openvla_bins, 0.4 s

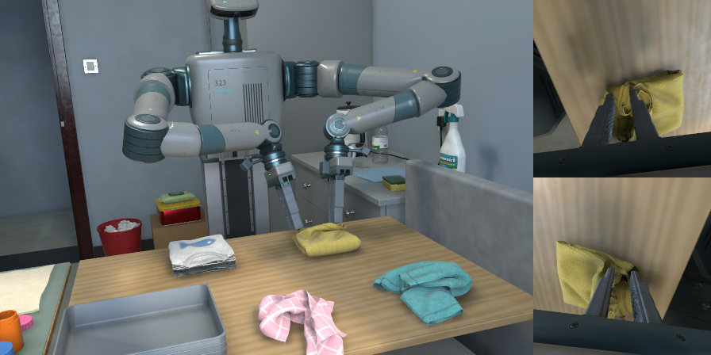R 79 128 1340, 32 95 -4, -23 11 97, 26. L 190 115 1365, -3 99 -12, 23 -11 -97, 26. Base. Camera 478, -5 -97 -23

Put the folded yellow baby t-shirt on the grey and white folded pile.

119 95 104 148 126 133 53 137 94 110 148 126 132 51 128 128 128
